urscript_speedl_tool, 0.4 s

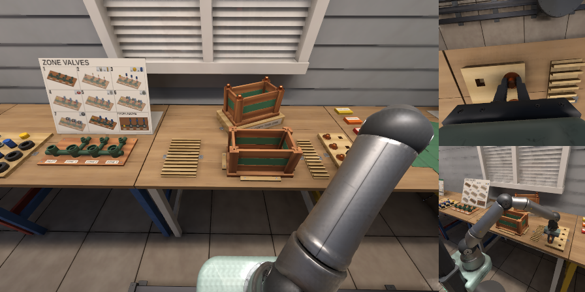R 590 585 446, 0 100 0, -100 0 1, 19. Base. Camera 1446, 0 71 71, 100 0 0

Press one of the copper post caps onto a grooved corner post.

speedl(in_tool([-0.016, 0.058, -0.176, 0.00, 0.00, 0.00]), a=5)
rq_move(255)
set_base([0.000, 0.000, 0.000])
